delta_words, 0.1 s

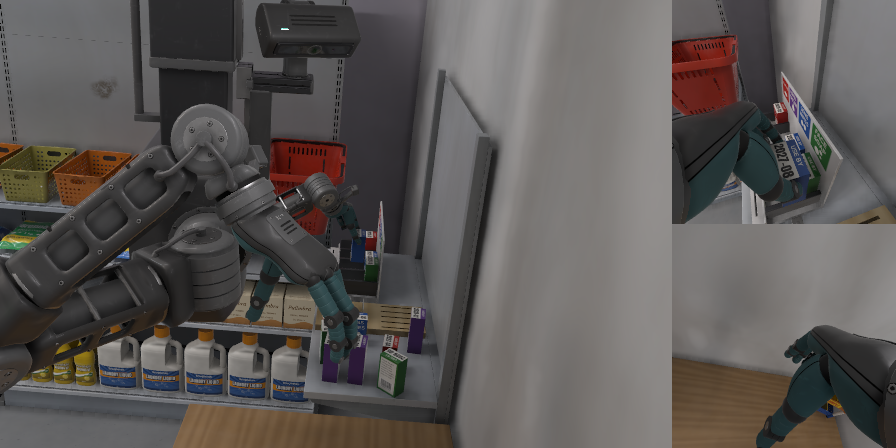R -14 389 641, 1 100 0, 90 -1 -45, 96, tips 15 -12 123, 21 106 124, 4 106 125, -13 107 122. L 114 750 1746, 49 87 -1, -3 0 -100, 32, tips 15 -14 124, 15 -77 125, 6 -45 63, -10 -42 56. Base. Camera 953, 3 38 92, 100 -7 0

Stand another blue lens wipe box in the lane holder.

R right 0 L left 14 down 17 away 53 tipaway 0 close 15t501488499i501512499m500500500r500500500 B500500500
